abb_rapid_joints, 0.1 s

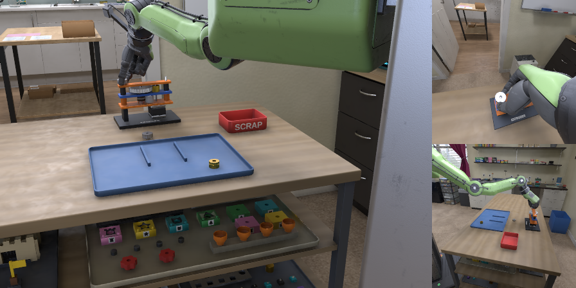R joints 45 22 57 -69 67, 709 -406 985, 35 25 -90, 36 -93 -11, 11, tips 14 28 124, 16 62 125, 7 44 72, -10 40 63. Torso joints 785. Base. Camera -136 445 1245, 51 -78 -36, -84 -54 -1
MoveAbsJ [45.3,21.6,56.7,-68.8,67.4], vmax, fine, tool0;
g_MoveTo 10.5;
Set_thumb [14.4,27.6,123.8];
Set_index [15.7,62.2,124.7];
Set_middle [6.5,44.1,71.5];
Set_ring [-9.8,40.1,63.4];
Set_torso [784.9];
Set_base [0.0,0.0,0.0];

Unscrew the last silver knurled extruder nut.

MoveAbsJ [54.7,20.5,42.8,-69.0,44.8], vmax, fine, tool0;
g_MoveTo 0.0;
Set_thumb [17.4,46.6,117.8];
Set_index [18.7,45.2,118.7];
Set_middle [6.5,44.1,69.2];
Set_ring [-9.8,40.1,60.4];
